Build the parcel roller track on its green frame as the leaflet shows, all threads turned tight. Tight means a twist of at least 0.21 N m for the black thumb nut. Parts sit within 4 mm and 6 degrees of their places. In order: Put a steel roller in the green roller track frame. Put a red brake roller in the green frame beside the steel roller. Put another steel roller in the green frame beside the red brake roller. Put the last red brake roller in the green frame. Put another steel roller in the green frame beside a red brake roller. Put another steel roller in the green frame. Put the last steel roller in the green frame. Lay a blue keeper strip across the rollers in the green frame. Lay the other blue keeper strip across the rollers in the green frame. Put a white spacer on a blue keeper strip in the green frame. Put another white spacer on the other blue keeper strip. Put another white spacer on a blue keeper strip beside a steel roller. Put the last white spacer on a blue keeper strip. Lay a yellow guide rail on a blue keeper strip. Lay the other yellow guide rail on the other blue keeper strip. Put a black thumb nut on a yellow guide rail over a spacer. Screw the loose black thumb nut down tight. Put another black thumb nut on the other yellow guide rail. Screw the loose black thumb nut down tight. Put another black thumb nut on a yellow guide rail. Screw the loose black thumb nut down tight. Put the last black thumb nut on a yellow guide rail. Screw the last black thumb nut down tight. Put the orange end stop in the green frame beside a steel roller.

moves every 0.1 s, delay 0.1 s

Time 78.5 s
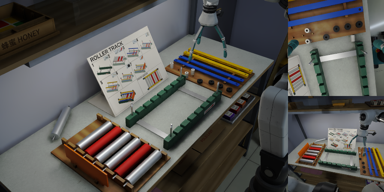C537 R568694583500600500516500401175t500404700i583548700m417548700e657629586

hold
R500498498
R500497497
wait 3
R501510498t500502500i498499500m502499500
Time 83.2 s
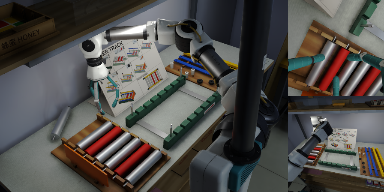C537 R455713504511599491576486436055t500466699i529517700m471517700e539637514

B501532502
B501523501
B501513501
hold
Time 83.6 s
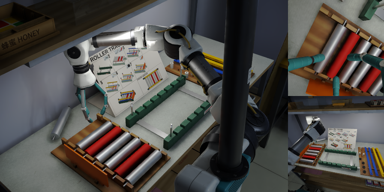C537 R445713493511599491576486437055t500466699i529517700m471517700e529637503

hold
hold
hold
hold
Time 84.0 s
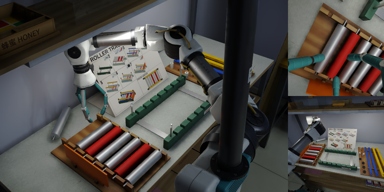C537 R446714494511599491576486437055t500466699i529517700m471517700e528638503

hold
hold
hold
hold
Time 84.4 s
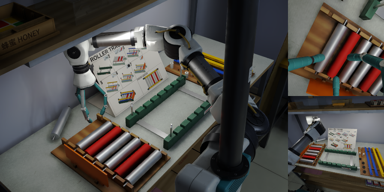C537 R445714494511599491576486437055t500466699i529517700m471517700e527637502

hold
R500506498
R501515498
R501527498
R501535498
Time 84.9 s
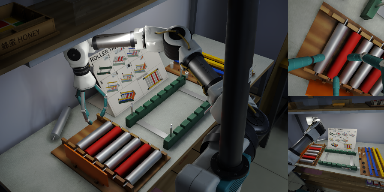C537 R446717494511599491576486437055t500466699i529517700m471517700e527638502

R501538497
R501536498
R501529499
R500521499
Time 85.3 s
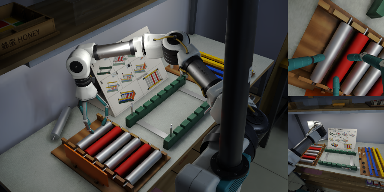C537 R446729493511599491576486437055t500466699i529517700m471517700e527644504

R501512498
hold
hold
R500499499
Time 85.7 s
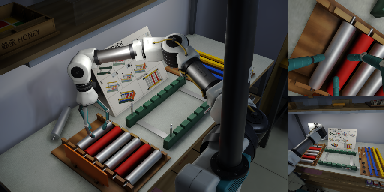C537 R446734493511599491576486437055t500466699i529517700m471517700e526647504

hold
hold
R500505498
R499512498
R499519499
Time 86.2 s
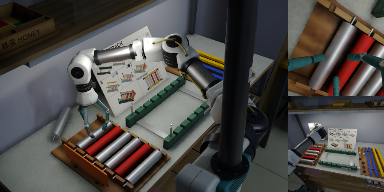C537 R446734493511599491576486437055t500466699i529517700m471517700e526647504

R500521499
R500519499
R500515498
R500509498
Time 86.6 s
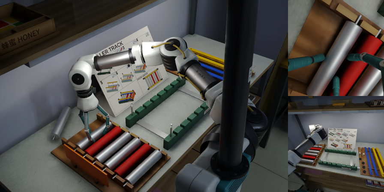C537 R445741493511599491576486437055t500466699i529517700m471517700e525651504

hold
hold
hold
Rt500514500i494496500m506496500
R500499499t500516501
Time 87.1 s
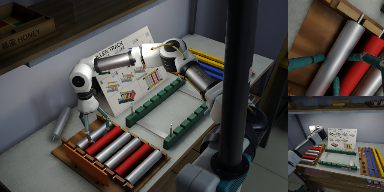C537 R445743493511599491576486437055t500466699i529517700m471517700e525652504

Rt500516500i494497500m505497500
Rt500519498i493494499m506494499
Rt500523495i492491498m507491499
Rt500527492i492488497m508488498
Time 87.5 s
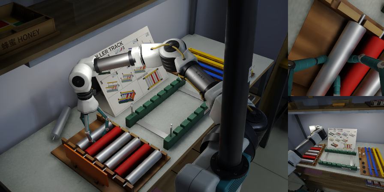C537 R445744494511599491576486437044t500473702i524517700m476517700e525652504

Rt500528492i493486497m507486498
Rt500527491i496484496m505484496
Rt500527491i498482496m503483496
hold
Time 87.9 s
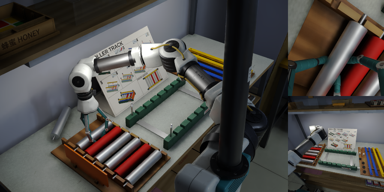C537 R445744494511599491576486437038t500476702i521515699m479515700e525652504

hold
hold
R501487498
R501474498
R501455498e504478498
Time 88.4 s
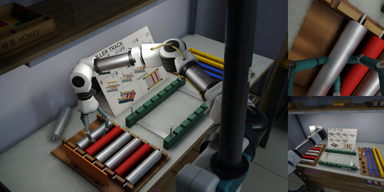C537 R445743494511599491576486437038t500476702i521514699m479514699e525652504

R501441499
R503433501500499501500
R508432504500497501500
R520440512500492501500
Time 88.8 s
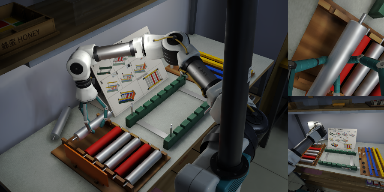C537 R446727494511599491576486437038t500476702i521514699m479514699e527643504

R531452520501488501500
R543470529501483501500
R551484535501480501500
R558495539500477501500e556500518
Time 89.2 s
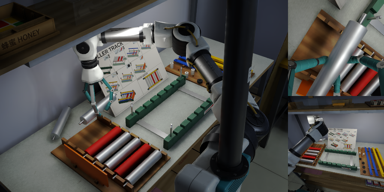C537 R454710500510599493583488446037t500476702i521514699m479514699e537636506

R562501542500476501500
R564502543500475501500
R565504544501475501500
R565503544501474501500
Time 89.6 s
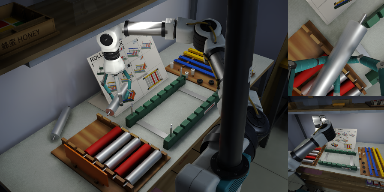C537 R475710514510599496595490471037t500476702i521514699m479514699e557637512

R565503544501474500500
R565503544501474500500e557514502
R565503544501475500500e555514499
R565503544501475500500e553513496
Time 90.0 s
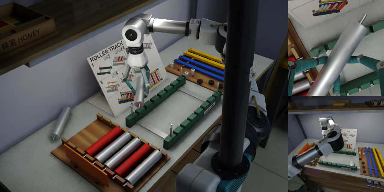C537 R497712530509600499600491500037t500476702i521514699m479514699e578642514

R565503543501474499500
R565503543501474499500
R564503544501474499500
R565503544502474499500
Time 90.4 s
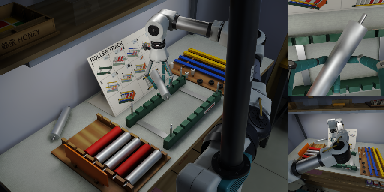C537 R519713545509600503595491529037t500476702i521514699m479514699e596647512

R564503544502474498500
R563503542502475498500
R559503540501476498500
R554509536501479498500
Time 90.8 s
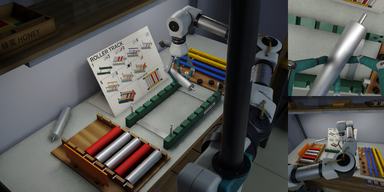C537 R541715560508599507582489556037t500476702i521514699m479514699e610653508

R548517532501481498500
R536528524501486498500
R525535516501490499500
R513534507501494499500
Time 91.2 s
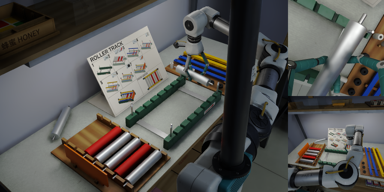C537 R558721572508599509567488573037t500476702i521514699m479514699e618658505

R506528502
R502516499
hold
hold
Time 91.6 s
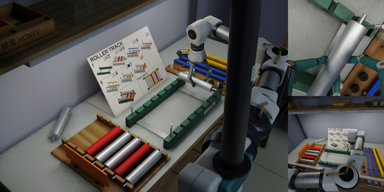C537 R561731575509599510563487576037t500476702i521514699m479514699e619660504

hold
hold
hold
R499497498
R499496498
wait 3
